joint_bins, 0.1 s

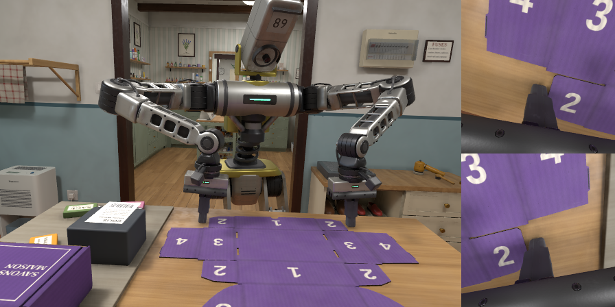R joints 93 51 -114 117 -99 75 -102, 372 -218 15, -2 -8 -100, -18 -98 8, 0. L joints 101 33 -124 100 -88 65 -126, 445 172 15, 2 8 -100, -18 -98 -9, 0. Torso joints 388. Base. Camera 1132 -299 355, -96 19 -21, 19 98 3

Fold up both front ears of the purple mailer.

128 128 128 127 128 128 128 0 128 128 128 128 128 128 128 1 128 128 128 128
